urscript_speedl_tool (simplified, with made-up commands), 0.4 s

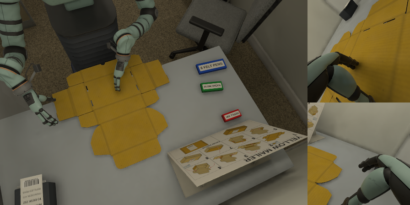R -327 800 282, 48 88 1, 24 -13 -96, 81, tips 13 -10 103, 18 89 104, 3 89 105. L -104 947 495, 4 100 -7, 21 6 98, 81, tips 12 11 103, 18 -89 104, 3 -90 105. Base. Camera 1760, 6 93 38, 100 -6 0

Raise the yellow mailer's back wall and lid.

right: speedl(in_tool([0.070, 0.135, -0.075, -0.27, 0.58, 0.03]), a=5)
right: rq_move(0)
right: set_thumb([0.000, 0.000, 0.000])
right: set_index([0.000, 0.000, 0.000])
right: set_middle([0.000, 0.000, 0.000])
left: speedl(in_tool([0.001, 0.004, -0.004, 0.55, -0.32, -0.02]), a=5)
left: rq_move(0)
left: set_thumb([0.000, 0.000, 0.000])
left: set_index([0.000, 0.000, 0.000])
left: set_middle([0.000, 0.000, 0.000])
set_base([0.000, 0.000, 0.000])
